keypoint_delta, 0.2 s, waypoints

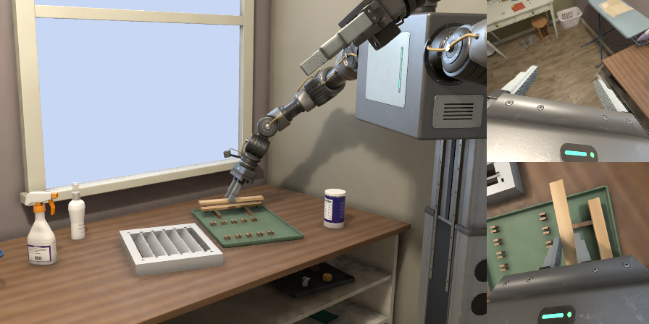R -41 546 1949, -46 87 -16, -33 -1 94, 25. L 108 20 808, -76 61 -23, -11 23 97, 110. Base. Camera 630, 0 21 98, 100 -1 0

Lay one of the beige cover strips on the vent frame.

R486483458493500523509500477 L500500500 B500500500
